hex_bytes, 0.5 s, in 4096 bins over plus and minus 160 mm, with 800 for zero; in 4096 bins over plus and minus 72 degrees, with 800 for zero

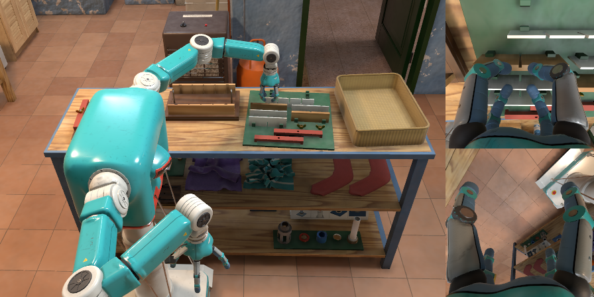R -99 1027 713, 0 100 0, 5 0 100, 126, tips 0 -73 123, 72 0 123, 0 72 123, -72 0 123. L 163 1142 1662, -1 100 0, 79 1 61, 35, tips 0 24 123, 24 0 123, 0 -24 123, -24 0 123. Base. Camera 1240, -2 65 76, 100 4 0

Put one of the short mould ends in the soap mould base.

8008008008008008000008008008008008008008008008008008008007FD8059D9800800800B90800800800800800800800800800800800800800800800
